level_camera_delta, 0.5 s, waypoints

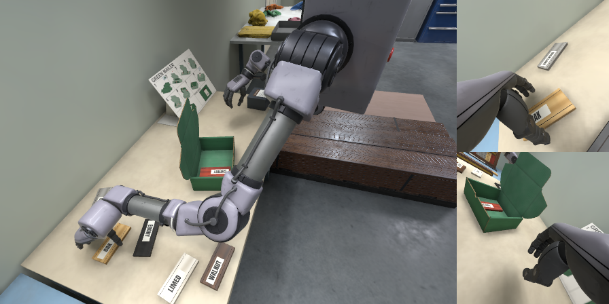R -10 582 956, -16 98 -8, -87 -17 -46, 31, tips 14 24 124, 23 70 125, 5 70 125, -13 71 121, -33 70 110. L -448 671 335, 0 100 0, 94 0 -34, 85, tips 15 3 125, 25 -97 126, 5 -97 126, -15 -97 122, -38 -96 107. Base. Camera 714, -5 68 73, 100 7 0

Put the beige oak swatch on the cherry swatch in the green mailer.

R500500500500500500499t500500500i500500500m500499500r500499500l500499500 L500525503500499500499t500499500i500500500m500500500r500500500l500500500 B500500500
